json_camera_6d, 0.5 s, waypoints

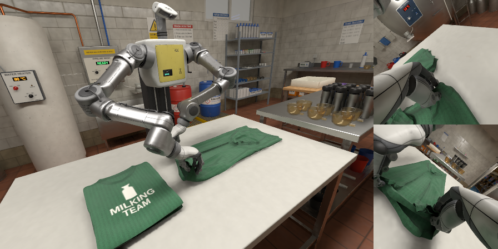R 22 192 702, 18 89 43, 84 -37 40, 2, tips 18 44 132, 25 62 134, 6 63 134, -11 60 131. L -70 138 852, 7 93 37, 86 -24 46, 2, tips 18 -45 132, 25 -62 134, 6 -64 135, -11 -60 132. Base. Camera 1308, -7 -93 -37
{"right": {"position": [0.022, 0.192, 0.702], "rotation": [-0.513, -0.285, 0.810, 0.839, -0.366, 0.403], "gripper": 0.002, "thumb": [0.018, 0.044, 0.132], "index": [0.025, 0.062, 0.134], "middle": [0.006, 0.063, 0.134], "ring": [-0.011, 0.060, 0.131]}, "left": {"position": [-0.070, 0.138, 0.852], "rotation": [-0.513, -0.281, 0.811, 0.855, -0.244, 0.457], "gripper": 0.002, "thumb": [0.018, -0.045, 0.132], "index": [0.025, -0.062, 0.134], "middle": [0.006, -0.064, 0.135], "ring": [-0.011, -0.060, 0.132]}, "base": [0.000, 0.000, 0.000]}

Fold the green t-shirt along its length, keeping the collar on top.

{"right": {"position": [0.048, 0.139, 0.700], "rotation": [-0.513, -0.286, 0.809, 0.847, -0.324, 0.422], "gripper": 0.000, "thumb": [0.018, 0.054, 0.129], "index": [0.024, 0.055, 0.132], "middle": [0.007, 0.059, 0.133], "ring": [-0.011, 0.059, 0.131]}, "left": {"position": [-0.043, 0.085, 0.852], "rotation": [-0.515, -0.288, 0.808, 0.856, -0.222, 0.466], "gripper": 0.000, "thumb": [0.018, -0.055, 0.128], "index": [0.023, -0.054, 0.132], "middle": [0.006, -0.059, 0.134], "ring": [-0.011, -0.058, 0.132]}, "base": [0.000, 0.000, 0.000]}
